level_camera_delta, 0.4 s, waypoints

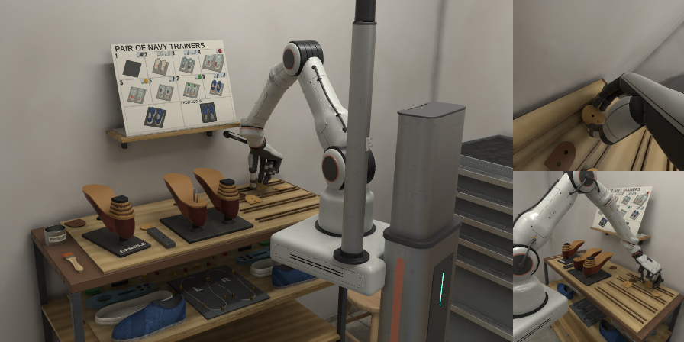R 10 671 2080, -9 99 9, 49 -3 87, 43, tips 22 37 176, 33 101 177, 9 102 179, -14 58 82, -31 58 74. Base. Camera 717, 0 29 96, 100 0 0

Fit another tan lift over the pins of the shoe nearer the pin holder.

R500495488501494497485t501510498i500500500m500492498r500502498l500500500 B500500500
